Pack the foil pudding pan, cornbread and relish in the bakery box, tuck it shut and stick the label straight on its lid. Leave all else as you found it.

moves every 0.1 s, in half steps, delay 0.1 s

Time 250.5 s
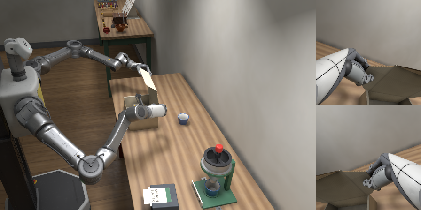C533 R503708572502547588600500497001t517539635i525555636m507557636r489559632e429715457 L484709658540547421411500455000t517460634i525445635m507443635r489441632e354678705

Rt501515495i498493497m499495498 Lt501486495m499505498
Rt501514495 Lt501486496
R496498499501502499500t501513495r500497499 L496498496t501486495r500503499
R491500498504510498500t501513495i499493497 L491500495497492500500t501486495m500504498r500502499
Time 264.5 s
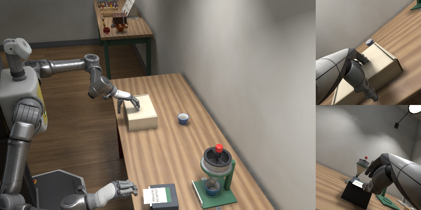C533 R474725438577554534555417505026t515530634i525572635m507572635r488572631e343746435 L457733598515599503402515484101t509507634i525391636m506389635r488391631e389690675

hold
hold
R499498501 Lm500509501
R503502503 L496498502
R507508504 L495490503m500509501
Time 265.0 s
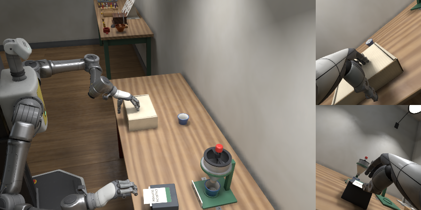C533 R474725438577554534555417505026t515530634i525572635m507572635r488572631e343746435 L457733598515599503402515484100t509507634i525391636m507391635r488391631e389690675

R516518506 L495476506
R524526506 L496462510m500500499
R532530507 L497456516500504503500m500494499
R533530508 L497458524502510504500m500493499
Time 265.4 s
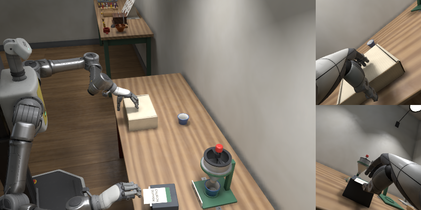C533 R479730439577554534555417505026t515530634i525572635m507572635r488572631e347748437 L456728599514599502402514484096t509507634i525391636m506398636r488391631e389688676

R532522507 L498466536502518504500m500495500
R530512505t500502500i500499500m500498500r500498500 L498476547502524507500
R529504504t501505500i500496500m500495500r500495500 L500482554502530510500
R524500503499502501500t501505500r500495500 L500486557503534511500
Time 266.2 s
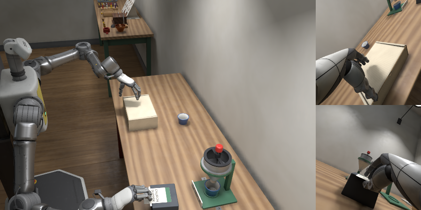C533 R489735441577554533556417505012t516537634i525566635m507564635r489565632e358751440 L457719619502600504403501525099t509507634i525391636m507392635r488391631e375675692

Rt501504500i500495500m500495500r500494500 L502490558503534511500
Rt501504500i500495500m499500500r500494500 L500486557503536511500
Rt501505500i500495500m500501500r500499499 L500488557503536511500
Rt501506500i500495500 L502490555503534511500
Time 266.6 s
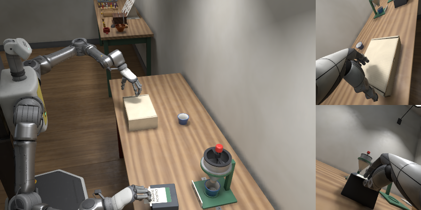C533 R489735441577554533556417505005t517539635i525560635m506561636r488561633e358751440 L457717631495600506413492549099t509507634i525391636m507392635r488391631e369670696

Rt500501500m500499500r500497499 L501490552503532511500
Rt501506498i499498499m500497499r500498499 L501490544503528508500
Rt501511495i499495497m500495498r500497499 L500494533503520505500
Rt502516494i499494497r500497499 L500496518502512504500
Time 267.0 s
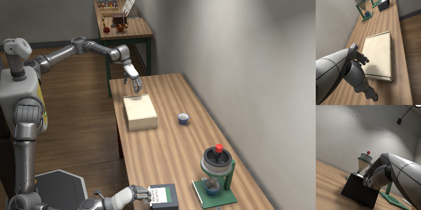C533 R489735441577554533556417505002t517541635i525558636m507561636r488561632e358751440 L457716642490599510427486567099t509507634i525391636m507392635r488391631e368668696

Rt501513495i499493497m500495498 L498496509
Rt501511496i498492497r500497499 L497498503500502500500
Rt500511496m499495498r500496499
Rt500511496
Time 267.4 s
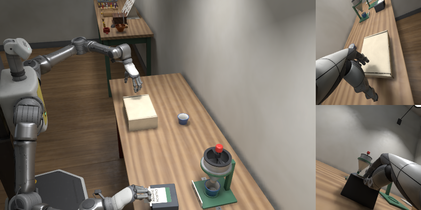C533 R490734441577554533556417505000t518544633i524558635m507561635r488560632e358751441 L457716643489599511430485570099t509507634i525391636m507392635r488391631e368668696

Rt500511496
Rt500511496i499493497
Rt500511496
R499500501t500511496
R501496501t500511496
R503488503t500511496
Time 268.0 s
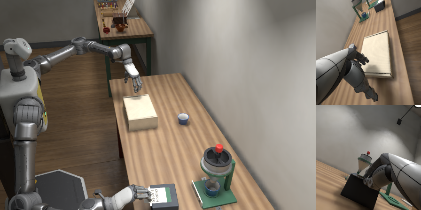C533 R490734441577554533556417505000t518544633i524557635m506560635r488560632e358751441 L457716643489599511430484570099t509507634i525391636m507392635r488391631e368668696

R506482503t499510496
R507476501t499510497
R509470502t499509497m500498499r500497499
R509466502t499509497i499493497r500498499
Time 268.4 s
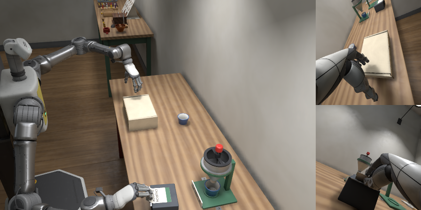C533 R491731441577554533556417505000t518545633i524558635m506558634r488557631e359749438 L457716643489599511430484570099t509507634i525391636m507392635r488391631e368668696

R511466502t498509497i499492497
R516468503t498508497
R519464503t498508497 L499498501
R519460503t498508497
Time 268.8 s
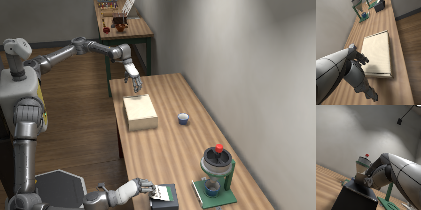C533 R495724441577554533556417505000t518546633i525557635m506559635r488556630e362744434 L457716643489599511430484569099t509507634i525391636m507392635r488391631e368668696

R519456503t498508497
R518454510t498508497
R514454523t498508497
R505456545t497508497
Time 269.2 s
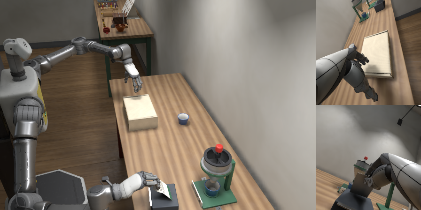C533 R499715443577554533556417505000t518545633i525557635m506559635r488556630e366738430 L457715643489599511430484569099t509507634i525391636m507392635r488391631e368668696

R495460568500500500500t497508497
R488466588501500501500t497508497
R483470600501498501500t497508497
R483478606501496501500t497508497
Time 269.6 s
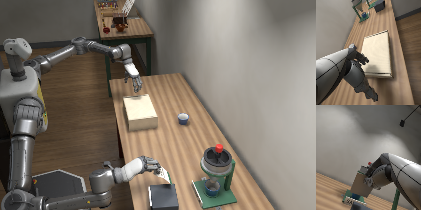C533 R499708458577555534557418504000t518545633i525557635m506559635r488556630e366726423 L457715643489599511430484569099t509507634i525391636m507392635r488391631e368668696

R487486607503494500500t497508497
R490494610501494499500t497508497e543416482
R492498608501492499500t497508497m500497498e550420489
R493500609501492499500t496508497e562432499
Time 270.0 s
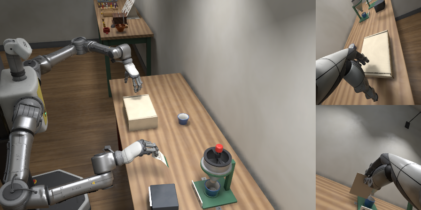C533 R496706481575554537557418505000t518545633i525557635m506559635r488556630e370707416 L457715643489599511430484569099t509507634i525391636m507392635r488391631e368668696

R494500608501492499500t496508497e571450510
R493500607500492500500t496508497m500497499e572462516
R493500607500490500500t496508497e573476523
R493500607501490499500t496508497e577496531
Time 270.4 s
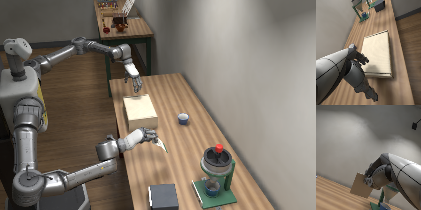C533 R496707504573554542556417508000t518545633i525557635m506559635r488556630e384695417 L457715643489599511430484569099t509507634i525391636m507392635r488391631e368668696

R493500607501492499500t496508497e576516536
R493500609501492499500t496508497e575538543
R493500609501492499500t496508497e573548550
R493502609501490499500t496508497e571554558
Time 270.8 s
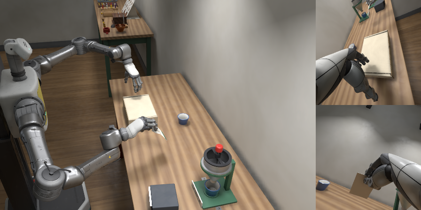C533 R495707527572552546554417510000t518545633i525557635m507559635r488556630e399697425 L457715643489599511430484569099t509507634i525391636m507392635r488391631e368668696

R493502609501490501500t495508497
R492500611501492501500t495508497
R489500608501494499500t495508497e566552576
R483498606501496501500t495508497e564544582
